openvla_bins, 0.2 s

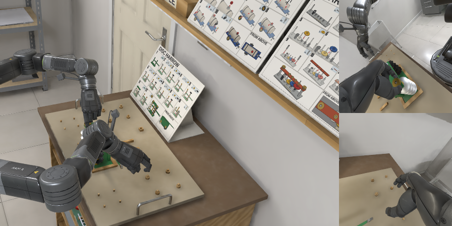R -122 182 1495, 4 53 85, 95 25 -19, 69, tips 15 5 124, 24 89 125, 6 89 125, -10 41 66, -21 39 60. L -329 40 1668, -10 82 57, -28 -57 77, 11, tips 16 -29 124, 15 -65 125, 6 -45 63, -10 -43 56, -22 -42 51. Base. Camera 1157, 9 -82 -56

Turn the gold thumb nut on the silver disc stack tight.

128 128 128 128 128 128 185 128 128 128 128 128 128 128 128 128 128 128 128 128 128 128 129 129 127 128 126 127 0 129 132 129 128 125 129 128 128 128 128 128 128 128 128 128 128 128 128
